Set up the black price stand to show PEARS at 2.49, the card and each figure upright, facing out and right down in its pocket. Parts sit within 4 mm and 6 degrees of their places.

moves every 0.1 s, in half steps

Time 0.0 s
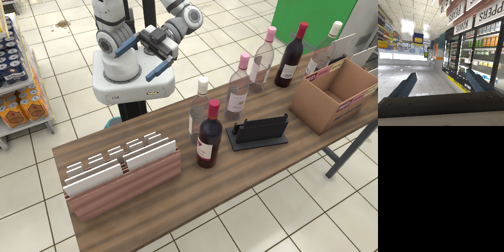C550 R463613398434520427575518437110e438544477

R500500500500500500460
R490510499505502497460
R476524496510508495460
R460542494518512489460
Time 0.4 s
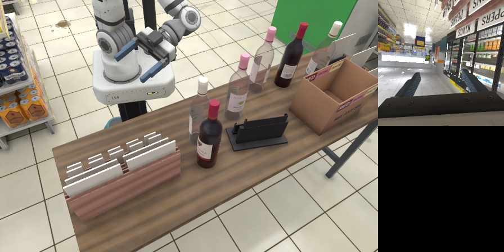C550 R460615397433523430574519436092e438544477

R447556494524516485460
R440564498525520481460
R441566502524520478460
R446564506522520476460
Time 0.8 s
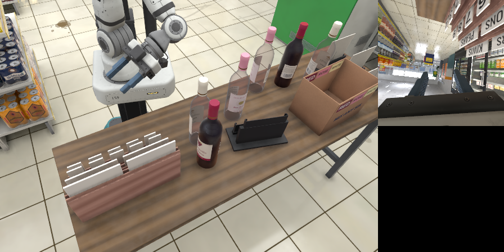C550 R448630397429546446567521429052e437544476

R450562511521520473464
R454560513519522473500
R458558514517522472500
R462554515516520469500
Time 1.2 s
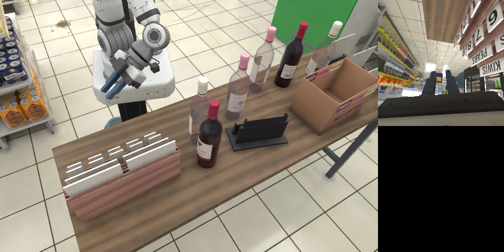C550 R438642399433566465560518422020e435544476

R466552514512520468500
R470548514508522469500
R475546511506522468500
R478540510502522467500
